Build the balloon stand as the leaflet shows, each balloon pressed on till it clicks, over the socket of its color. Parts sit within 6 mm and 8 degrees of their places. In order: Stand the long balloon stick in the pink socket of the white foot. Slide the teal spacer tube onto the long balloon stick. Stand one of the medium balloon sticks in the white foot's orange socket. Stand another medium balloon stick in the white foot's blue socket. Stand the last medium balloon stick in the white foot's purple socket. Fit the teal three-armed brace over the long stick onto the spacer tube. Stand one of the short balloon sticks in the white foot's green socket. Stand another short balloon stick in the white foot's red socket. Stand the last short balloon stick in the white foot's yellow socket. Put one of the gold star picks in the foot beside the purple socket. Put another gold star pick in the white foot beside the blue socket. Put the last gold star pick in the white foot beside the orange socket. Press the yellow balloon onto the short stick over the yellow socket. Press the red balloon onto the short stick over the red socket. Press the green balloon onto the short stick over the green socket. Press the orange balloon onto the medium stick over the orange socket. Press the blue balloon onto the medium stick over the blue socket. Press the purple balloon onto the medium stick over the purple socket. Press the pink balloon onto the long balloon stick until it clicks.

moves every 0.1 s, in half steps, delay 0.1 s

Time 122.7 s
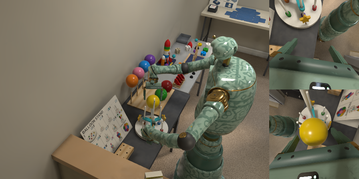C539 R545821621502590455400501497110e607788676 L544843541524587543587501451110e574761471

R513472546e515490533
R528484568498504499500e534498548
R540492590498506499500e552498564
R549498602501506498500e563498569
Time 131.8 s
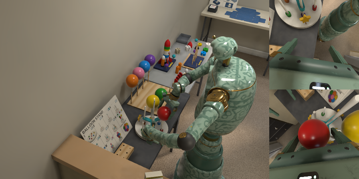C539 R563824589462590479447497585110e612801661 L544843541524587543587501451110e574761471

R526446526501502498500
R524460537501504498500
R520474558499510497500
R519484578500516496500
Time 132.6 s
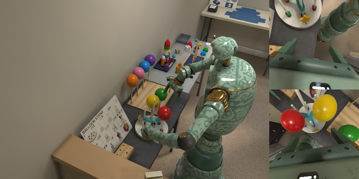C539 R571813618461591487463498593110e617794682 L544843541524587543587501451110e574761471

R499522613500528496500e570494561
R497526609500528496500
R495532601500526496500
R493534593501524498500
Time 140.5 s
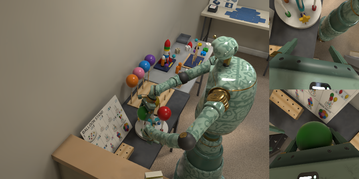C539 R526831587467593487462499593098e597786642 L544843541524587543587501451110e573761471

R501522503
R501512503
R501502503501500498512
hold
R502502501
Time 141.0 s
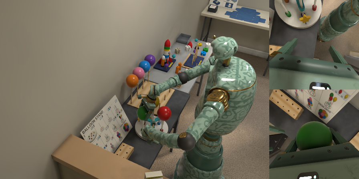C539 R525831587467594487463500593109e597786642 L544843541524587543587501451110e574761471

hold
R504492500
R510474504
R516454508
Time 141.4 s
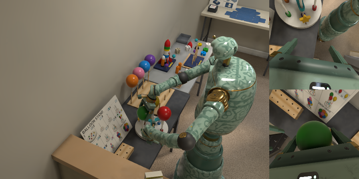C539 R526830588468594487463500593110e597786642 L544843541524587543587501451110e574761471

R522440510
R526436512
R520442520
R514448535500502500500
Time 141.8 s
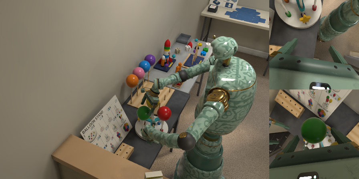C539 R530819589467594487463500593110e597785647 L544843541524587543587501451110e574761471

R506452558499504497500
R498454582499504497500
R491460601500504500500
R484464611500506500500
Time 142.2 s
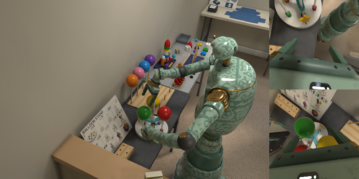C539 R531807604467594487465500594110e596783656 L544843541524587543587501451110e574761471

R479470615501508498500
R474474616503508499500
R471480617502506501500
R469484616500506500500
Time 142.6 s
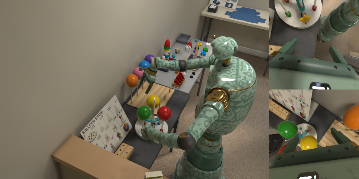C539 R526801627467594489469500595110e599779671 L544843541524587543587501451110e574761471

R466490616500508500500
R462496616502508501500
R458504606502508501500
R459512595501508503500
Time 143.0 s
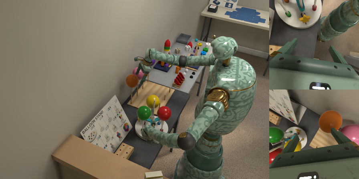C539 R518799656467594491475500597110e601774679 L544843541524587543587501451110e574761471

R467514571501506503500
R474514548502506501500
R486508522
R497502505
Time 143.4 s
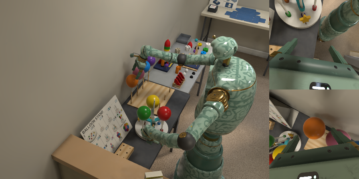C539 R511802670466594492479501598110e600771680 L544843541524587543587501451110e574761471

hold
R501500498502500501500
hold
R499504497
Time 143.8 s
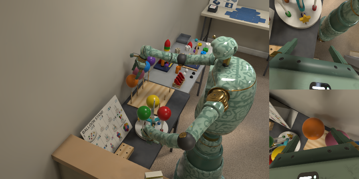C539 R511802670465594493479500598110e599770680 L544843541524587543587501451110e574761471

R495518497
R492536495
R487546494498500499500
R484550495
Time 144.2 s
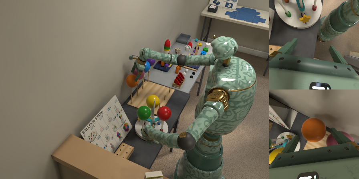C539 R510808669466594493479500598110e599772678 L544843541524587543587501451110e574761471

R483550494
R483548496
R485536498
R489526498
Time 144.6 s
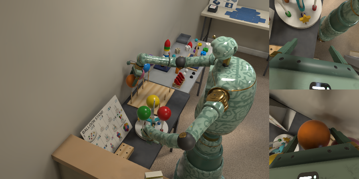C539 R506819668466594492479501598110e597773673 L544843541524587543587501451110e574761471

R496512500
R500502500501498503460
R500498500499498502460
R502500501500500500460
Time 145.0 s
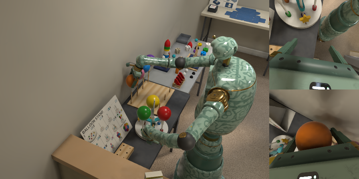C539 R505822668466594492478500598097e596773671 L544843541524587543587501451110e574761471

R501500498500502500490
R501494498500500500490
R501474498498500499490
R501452498
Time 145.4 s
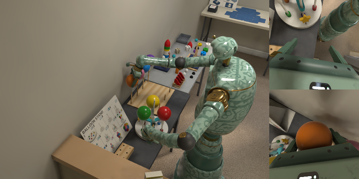C539 R505821668466594492479500598096e596773671 L544843541524587543587501451110e574761471

R503446495500500500500
R506452487
R513462465
R520468439
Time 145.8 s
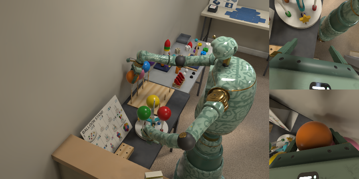C539 R505810665466594492479500598096e596770673 L544843541524587543587501451110e574761471

R528472411
R536472390
R540476381
R540478381
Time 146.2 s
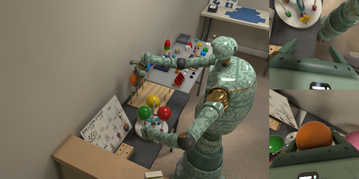C539 R511804648465593493479500598096e596774671 L544843541524587543587501451110e574761471

R543482380
R545484384
R547492392
R547500404
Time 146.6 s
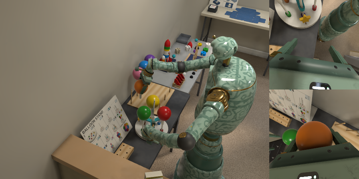C539 R521800620465593493479499598096e595777662 L544843541524587543587501451110e573761471

R541510429
R532516457
R517512480
R506504494
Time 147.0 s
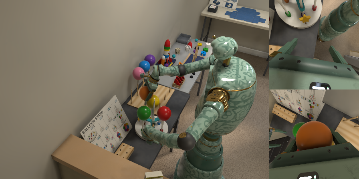C539 R528802606465593493479499598096e595779656 L544843541524587543587501451110e573761471

hold
hold
R500508504
R498516506503500499500
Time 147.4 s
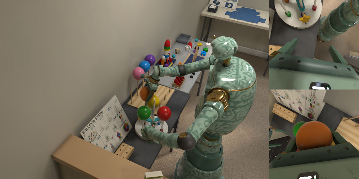C539 R529802606465594493479499598096e595780656 L544843541524587543587501451110e574761471

R499522502
R500520500
R502512501
hold
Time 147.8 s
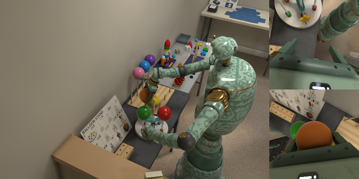C539 R528807606466594494479498598096e596782656 L544843541524587543587501451110e574761471

hold
hold
R501508498
R500516500
R500518500
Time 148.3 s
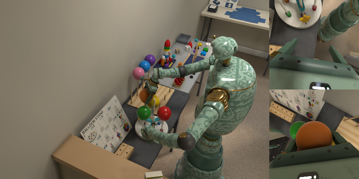C539 R528808606466594494479498598096e596782656 L544843541524587543587501451110e574761471

R500516500
R503518499
R502524501500500500500
R499524502
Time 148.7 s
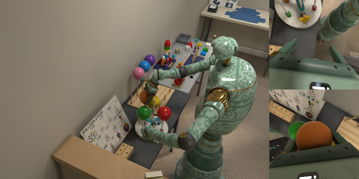C539 R528810606465594494479498598096e597783656 L544843541524587543587501451110e574761471

hold
hold
R499512502
R499504502498502499513
R499502502
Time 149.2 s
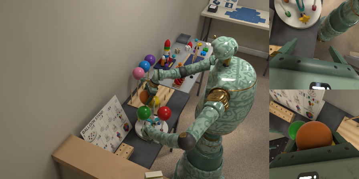C539 R529810606465593494479498598096e597784656 L544843541524587543587501451110e574761471

R500498500500500500500
hold
R503494499
R511476502
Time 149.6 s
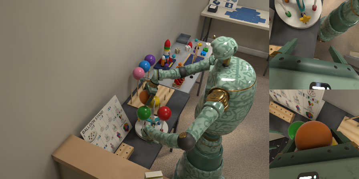C539 R528810606465594494479498598109e597784656 L544843541524587543587501451110e574761471

R518454505
R526440504
R529436507
R525442516501504498500
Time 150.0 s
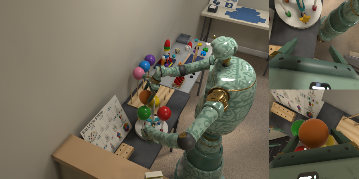C539 R532801607465593494479498598109e596781658 L544843541524587543587501451110e574761471

R521450527501508498500
R518456547501514498500e498468541
R516460565499522497500e504466553
R514468582498528499500e511464564
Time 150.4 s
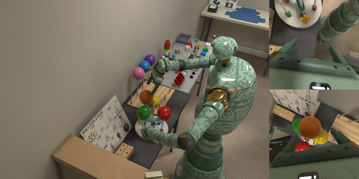C539 R536790613464593497486498599109e594773666 L544843541524587543587501451110e574761471

R510474596500532500500e519466571
R507482601501534498500e524470567
R503486599501534498500e526474559
R502490598500534500500e529480554
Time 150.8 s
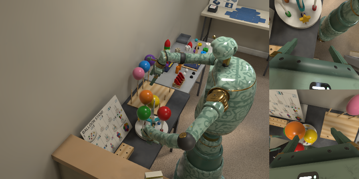C539 R538784633465593505509498600109e598766680 L544843541524587543587501451110e574761470

R501494600500536500500e530484550
R501496600500536500500e530488543
R499500599500534500500e529492537
R497504598502534501500e527496532
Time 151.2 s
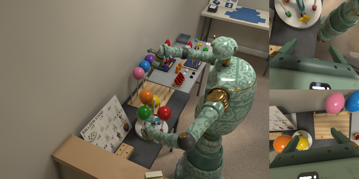C539 R539782656467593514536499593109e605762691 L544843541524587543587501451110e574761471

R497508598502536501500e526500526
R497510598500536500500e524502522
R497514598500536500500e520506517
R495520594502536501500
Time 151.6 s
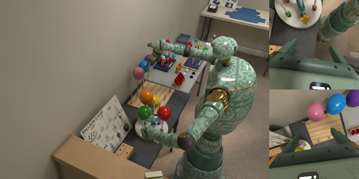C539 R538784678472593522560498580109e611762698 L544843541524587543587501451110e574761471

R494524591502536501500
R494532588502536501500
R491538585501536503500
R488544578501532503500
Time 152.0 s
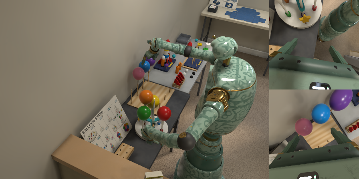C539 R537790698480593530580498560109e613764700 L544843541524587543587501451110e574761471

R489548566502528501500
R492544547502522501500
R493532529502516501500
R496516514
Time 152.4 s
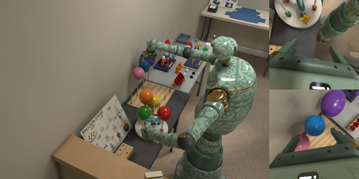C539 R535800713487593533591498541109e613766698 L544843541524587543587501451110e574761471

hold
R501500498
hold
hold
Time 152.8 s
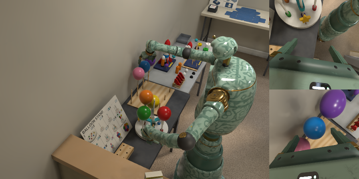C539 R535802715488593534592498538109e612767698 L544843541524587543587501451110e574761471

hold
R498516506499502502500
R496536514
R494546517
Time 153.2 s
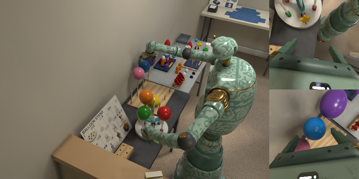C539 R535805716487593534593499537109e612768697 L544843541524587543587501451110e574761471

R494550517498500499500
R494548517
R494544517
R495536516
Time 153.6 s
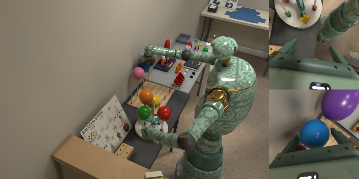C539 R533816720488594533593498537109e612770695 L544843541524587543587501451110e574761471

R498526511
R500512504
R499502502502500501460
R500498500502500501460
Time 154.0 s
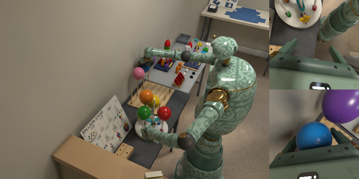C539 R533821722488593533593498537109e611772694 L544843541524587543587501451110e574761471

R501498498500500500460
R502498501500500500490
R500494500500500500490
R501474498500500500490
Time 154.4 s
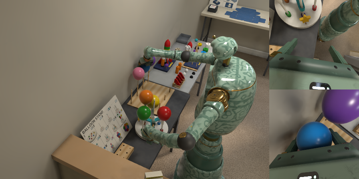C539 R532821722488593534593499537093e611772694 L544843541524587543587501451110e574761471

R501452498500500500490
R505442496
R508440488498498499500
R516442475498494499500
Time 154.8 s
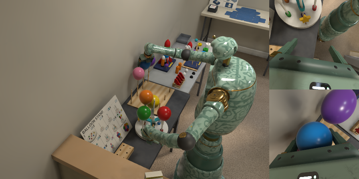C539 R533811721488593534593499538095e611769695 L544843541524587543587501451110e574761471

R527450458500490500500
R539456435500486500500
R548458414498484499500
R550466403499480497500
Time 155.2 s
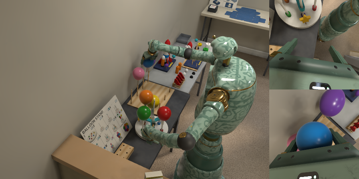C539 R539799710483593533589500546095e616769700 L544843541524587543587501451110e574761471

R548474398499478497500
R546482394498480496500
R543486392498480496500e499462513
R541490391498478496500e490456508
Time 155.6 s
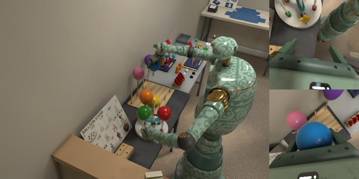C539 R548793687479593530581499559095e620767704 L544843541524587543587501451110e574761471

R539492390498478496500e483456501
R536496388498478499500e471460489
R533498388498476499500e463466476
R531500387499476497500e457464470
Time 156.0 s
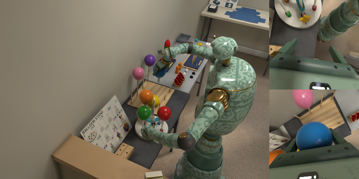C539 R556791663474593526569499572095e616758704 L544843541524587543587501451110e574761471

R527504387499478497500
R523506386498478499500
R520510387498476499500
R513516390498474499500e449510432
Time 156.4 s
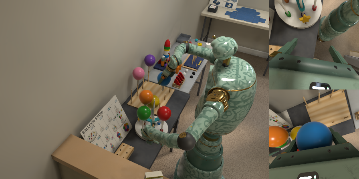C539 R561792638471593522556498583095e605752695 L544843541524587543587501451110e574761471

R505520392498474499500e453524425
R492526400498476499500e460536425
R482530413499478502500e472546432
R479530437499482502500e486548448
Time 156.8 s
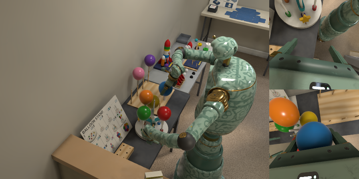C539 R561797615468594516539498592095e594755678 L544843541524587543587501451110e573761471

R480524461499486502500
R487514483
hold
hold
